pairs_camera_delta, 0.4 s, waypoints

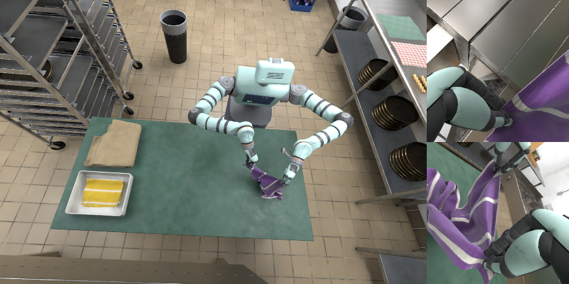R 186 116 1005, -19 60 77, 61 69 -39, 0, tips 11 31 105, 17 40 105, 3 42 106. L 353 210 976, -27 77 57, 34 -48 81, 0, tips 13 -33 106, 18 -41 105, 5 -41 107. Base. Camera 1147, 7 -43 -90

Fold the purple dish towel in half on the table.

R: position x=-14 y=-33 z=-40 rotation rx=-1.4 ry=-5.6 rz=-5.3 thumb thumb_x=+4 thumb_y=+21 thumb_z=-8 index index_x=-2 index_y=-13 index_z=-6 middle middle_x=+1 middle_y=-7 middle_z=-4 | L: position x=-12 y=-31 z=-40 rotation rx=+0.5 ry=+1.5 rz=+1.5 thumb thumb_x=+2 thumb_y=-23 thumb_z=-10 index index_x=-2 index_y=+14 index_z=-7 middle middle_x=+0 middle_y=+9 middle_z=-5 | base forward=+0 left=+0 turn_left=+0.0
